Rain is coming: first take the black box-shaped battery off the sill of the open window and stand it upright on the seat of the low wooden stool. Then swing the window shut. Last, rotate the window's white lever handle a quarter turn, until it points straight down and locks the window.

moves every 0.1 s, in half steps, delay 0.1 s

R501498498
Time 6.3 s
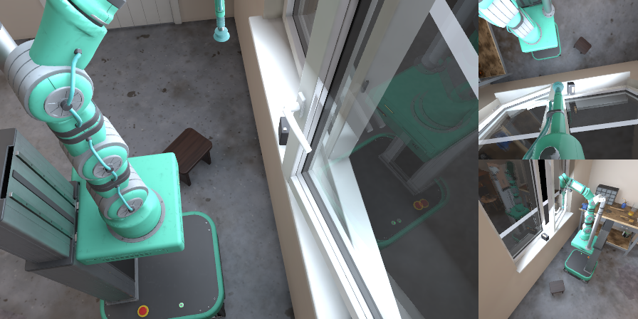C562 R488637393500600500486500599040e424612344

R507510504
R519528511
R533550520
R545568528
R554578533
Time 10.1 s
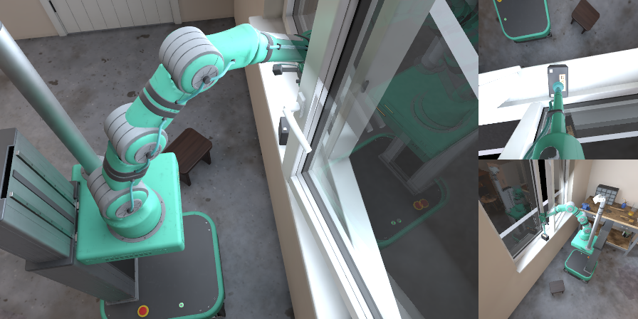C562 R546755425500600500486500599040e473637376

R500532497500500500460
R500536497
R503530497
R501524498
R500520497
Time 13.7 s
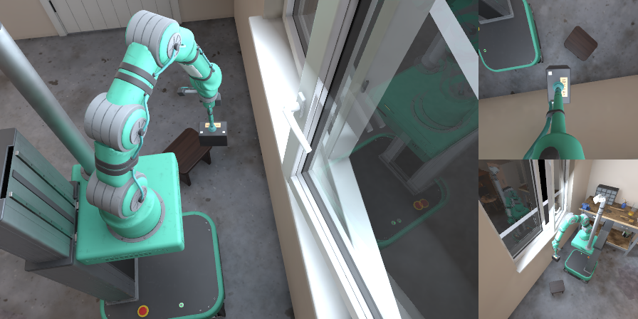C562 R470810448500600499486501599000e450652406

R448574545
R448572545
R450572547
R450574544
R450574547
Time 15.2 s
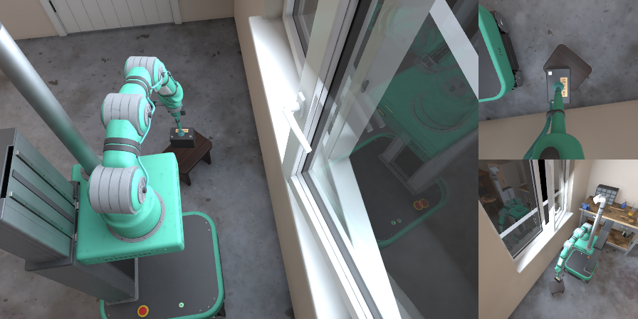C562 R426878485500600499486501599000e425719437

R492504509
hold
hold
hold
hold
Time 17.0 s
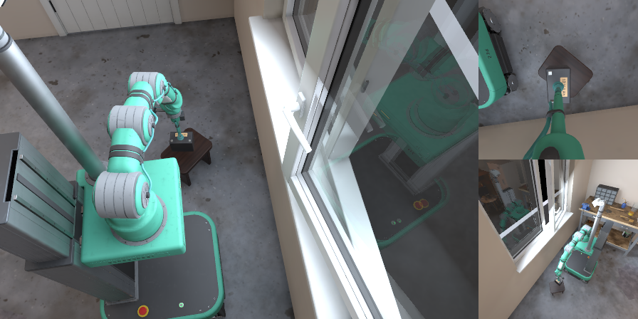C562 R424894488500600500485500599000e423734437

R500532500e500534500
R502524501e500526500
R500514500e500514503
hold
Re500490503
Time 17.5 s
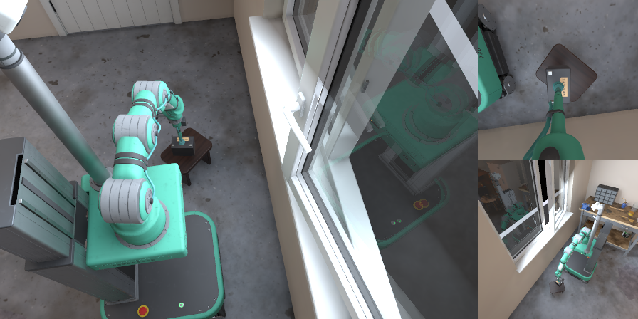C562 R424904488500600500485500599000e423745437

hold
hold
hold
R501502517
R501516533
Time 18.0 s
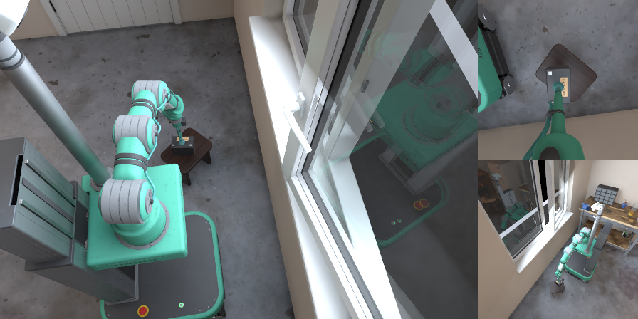C562 R424904488500600500486500599000e423745438

R503530537
R503538531
R500536518
R501526508
R500516503
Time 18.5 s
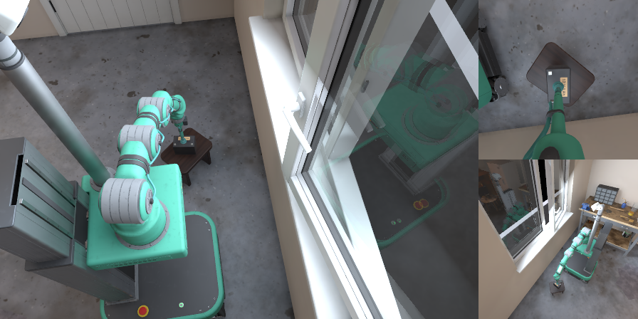C562 R424914495500600499486501599000e423763435

R502510501503500500500
R500508500
R500504503
R500500500
hold
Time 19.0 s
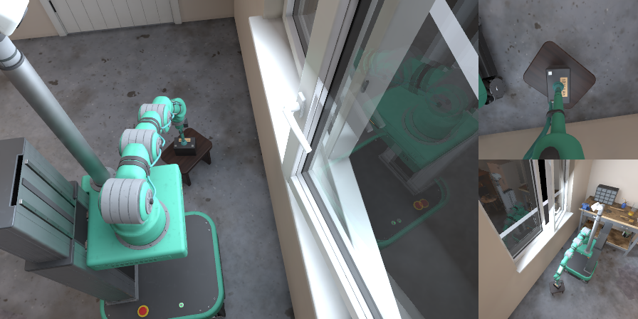C562 R424919496500600500486500599000e423770433

hold
R500506497500502500530
R500502497
R501490496
R501474496
R501450496
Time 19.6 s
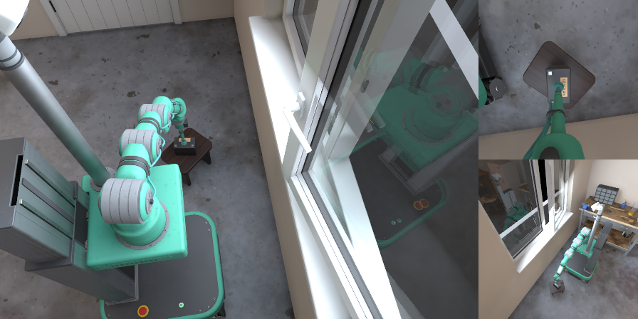C562 R424918496500600500486500599040e423769433

R501434496
R504422495
R506418490
R508412488497498500500
R512404486496498499500
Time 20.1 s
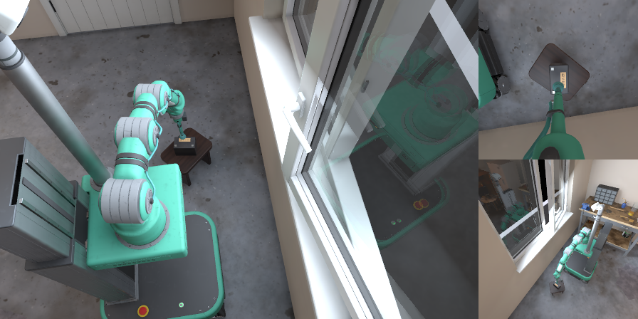C562 R425901495500600501486499599040e424746438

R517396483494496498500
R521394476491492495500
R526396470488490492500
R531398466485488490500
R534400463482486490500
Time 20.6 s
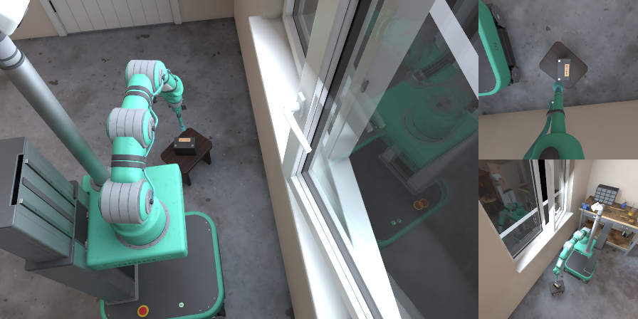C562 R430874490504600497481503598040e425718437

R535402462483484489500
R534402460482484487500
R535402459482484487500
R537402460480482486500
R537402460479480485500
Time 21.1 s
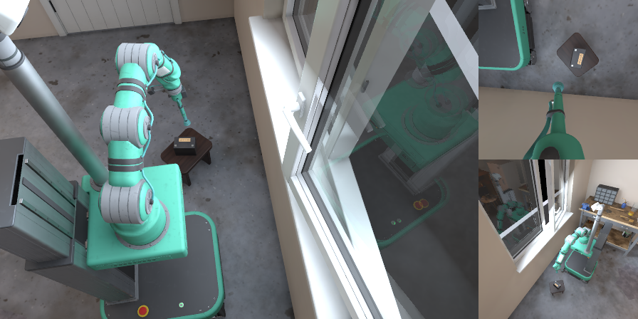C562 R439847480515598486468518593040e425696431

R535404462479480485500
R537402460479480485500
R537402460479480485500
R537402460477480483500
R537402460477478483500
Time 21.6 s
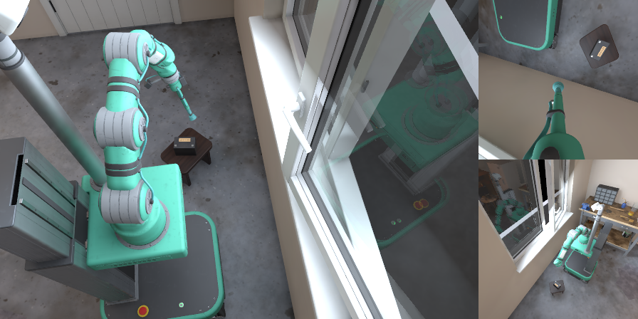C562 R449821469532591475455538581040e423680423

R535402462479478482500
R535402462479478482500
R537402460476478482500
R537402460479480482500
R537404460479480482500
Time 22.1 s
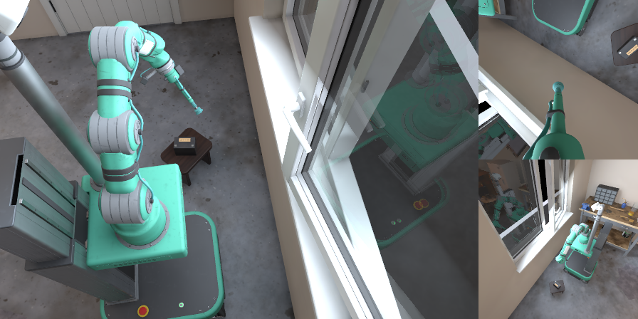C562 R459794459551580468447559561040e421667414

R537402460477478483500
R535404462477480483500
R535404459480480483500
R537404460480480483500
R537402460480480483500
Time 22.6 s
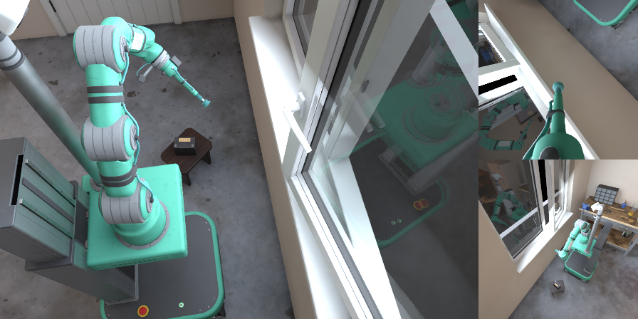C562 R469768448569565467447576538040e419655401

R537404460482482484500
R535404459483482486500
R535404459483484486500
R535404462483484486500
R535404462485486487500
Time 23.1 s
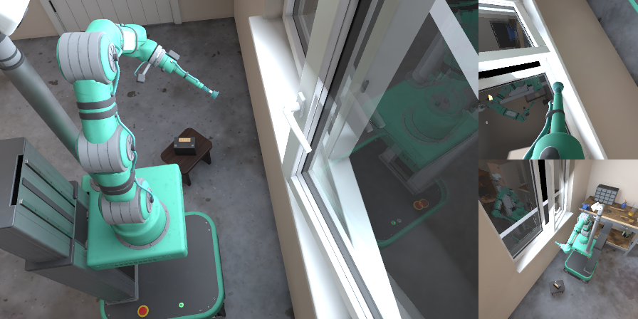C562 R479742438582550472453587516040e419643383

R535402459485486487500
R536404457486488488500
R537404460488488490500
R537404460492490491500
R535404459494494492500
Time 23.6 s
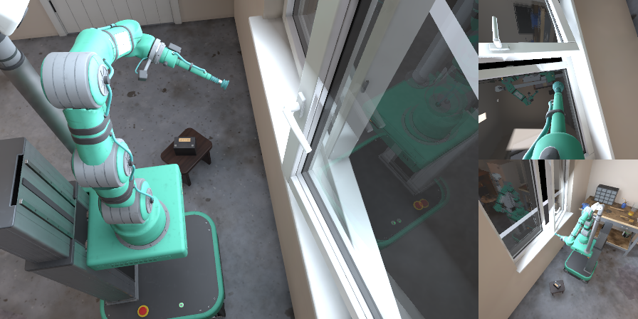C562 R488715427590538479461592499040e421635361

R537404460
R537404460497500497500
R537402460
R537402460
R536406457
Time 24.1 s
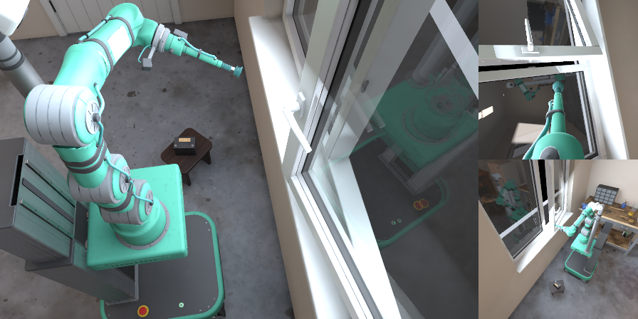C562 R498689417592535481464593495040e421633340

R537410453
R541418443
R546428431
R548442422
R548456415
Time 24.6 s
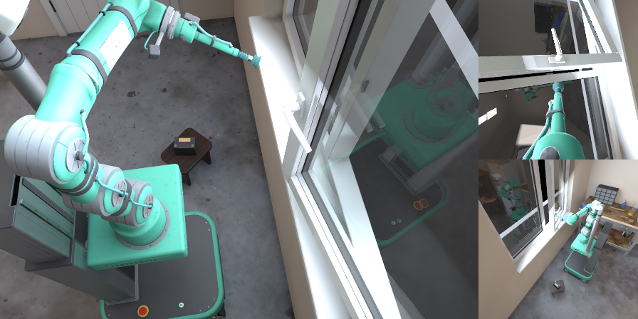C562 R510666402592535480464593495040e417634324

R547470411
R544484414
R533494433
R523498454
R512500476
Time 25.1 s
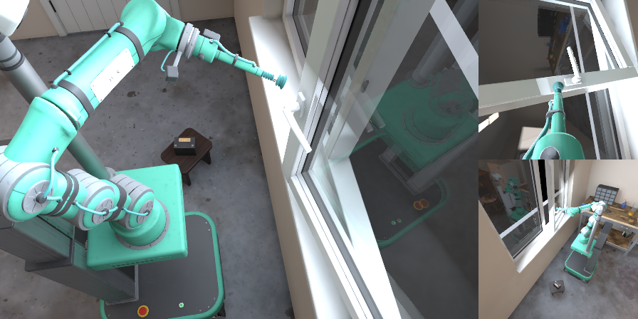C562 R522659380592534480464593495040e404638312

hold
hold
hold
hold
hold
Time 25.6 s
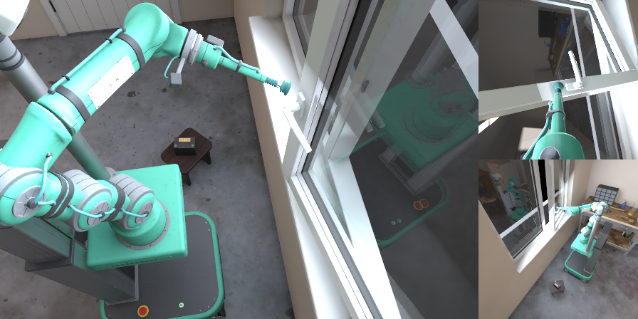C562 R523659377592534480464593495040e402639311

hold
R501500498
hold
R501500498
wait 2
R520500504
R536500510
R535500511
R529498509
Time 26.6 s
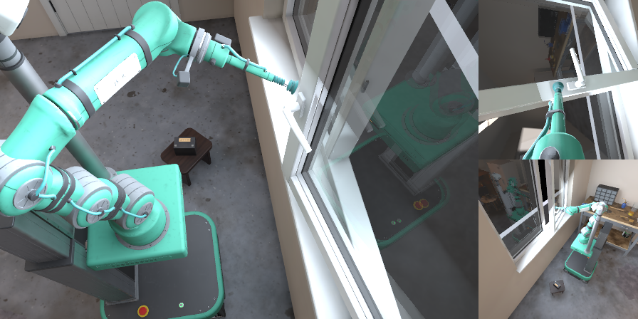C562 R528659379592534480464593495040e403638315

R523500507501500498500
R520500504503500497500
R523498507501500493500
R529498509501502490500
R538500511500504487500
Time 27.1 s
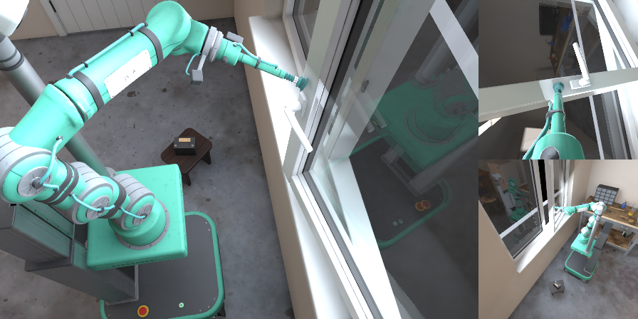C562 R533659381592532480466594496040e404636320

R545500512500506484500
R546500513500506484500
R546500513500506484500
R546500510500504484500
R548498509501504483500
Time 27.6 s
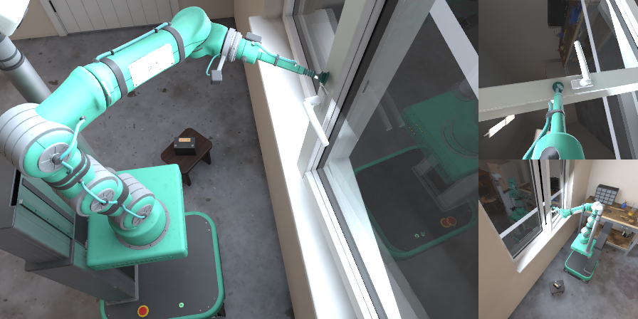C562 R546660385595518475480598498040e411634330

R543498508501504483500
R540500508502504486500
R537498505500504487500
R533498504500504487500
R527500502501504490500
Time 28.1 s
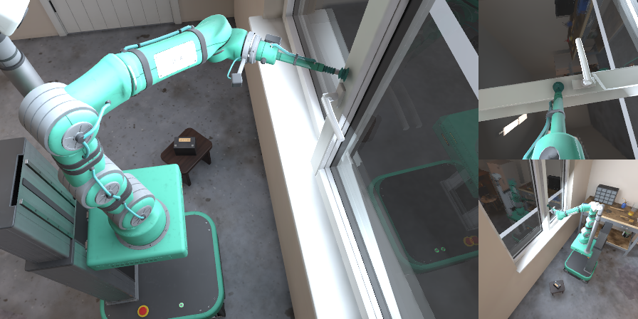C562 R557659388596506471494600499040e420633340

R524500502499504492500
R521498500501502493500
R518498500
R514498499
R512498502
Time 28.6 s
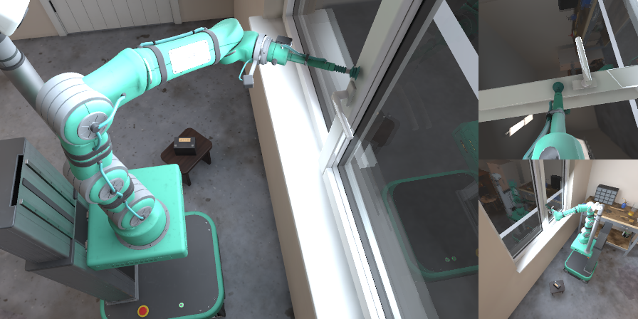C562 R563659388595501469499600500040e425633346

R510498501
R511498499
R511500499
R510500501
R507500501
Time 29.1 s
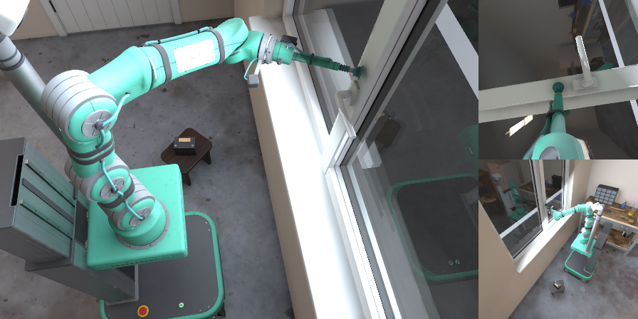C562 R566659389595501469500600500040e427633347

R506498500
hold
hold
R484500491
R470504477
R480508449
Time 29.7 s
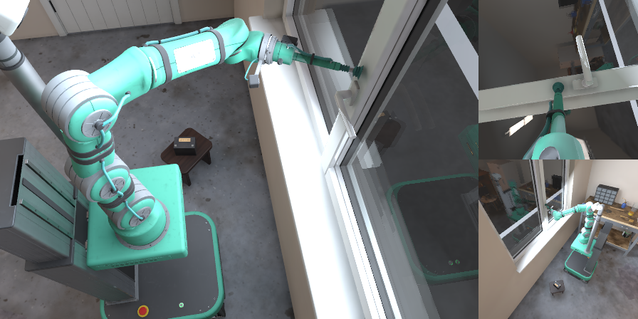C562 R565659388595501469499600500040e426633346

R501512428
R512514418500502500500
R513516419
R512518424
R509524431
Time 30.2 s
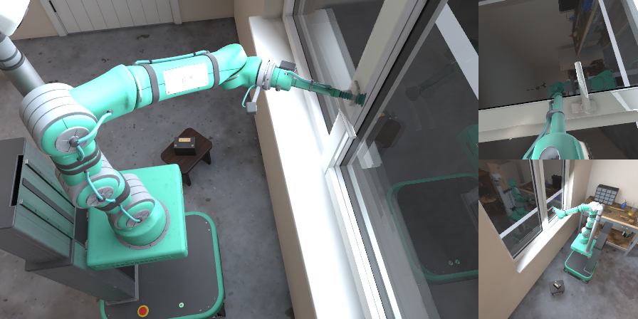C562 R565663370595500469500600500040e419633340

R506534450
R505542470
R506540487
R507532495
R511528499
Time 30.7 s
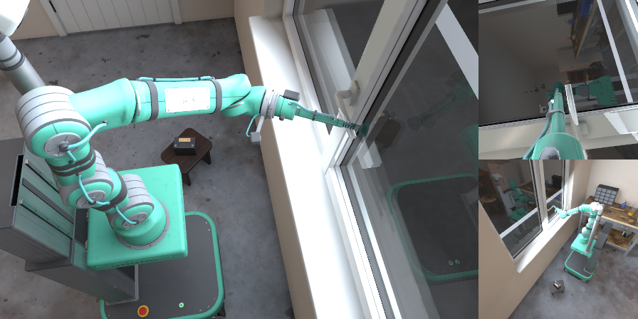C562 R567672359595500469500600500040e417634339

R514524499
R512534502
R509548505
R509562508
R508566512
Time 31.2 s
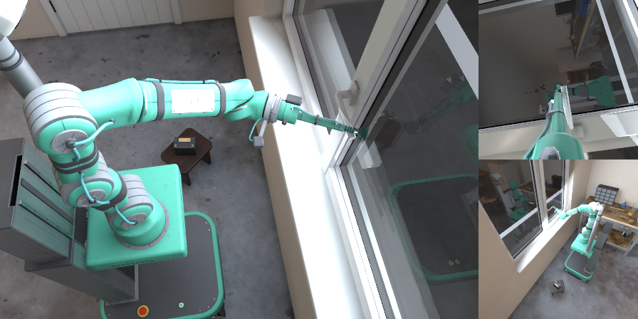C562 R568676358595500469500600501040e420634341

R506570521
R504574527
R499574536
R493568542
R490562546
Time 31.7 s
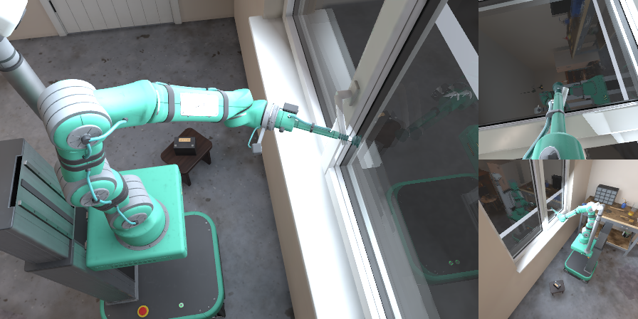C562 R568688361595502469499600502040e426635344

R488558551
R486552556
R484546562
R487536565
R491528566
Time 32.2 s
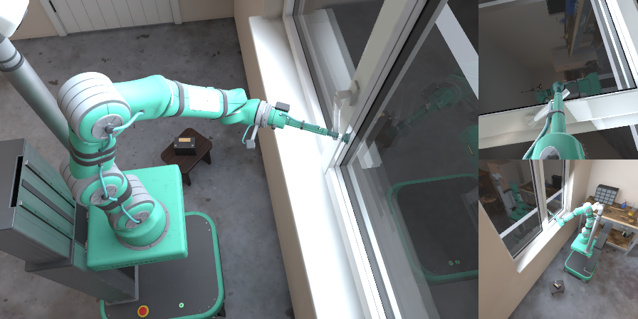C562 R564699371595502469499600502040e432637350

R494520563
R495514556
R497508547
R499506541
R500504537
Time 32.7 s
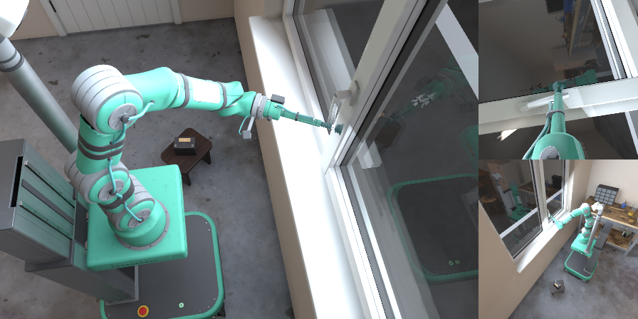C562 R562702380595501469499600502040e436638355

R500504534
R501502533
R501502533
R500502531
hold
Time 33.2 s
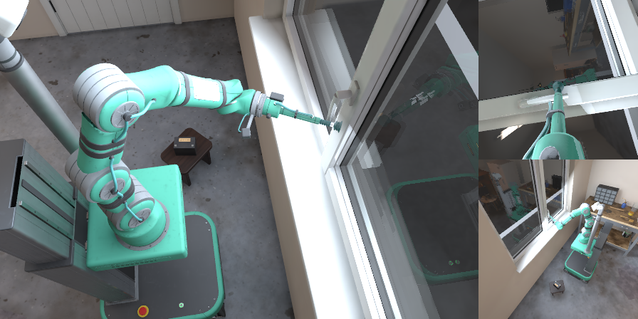C562 R562703382595501469499600501040e437638356

hold
R504500508
R506500490
R506500471498508499500
R502498460498514499500
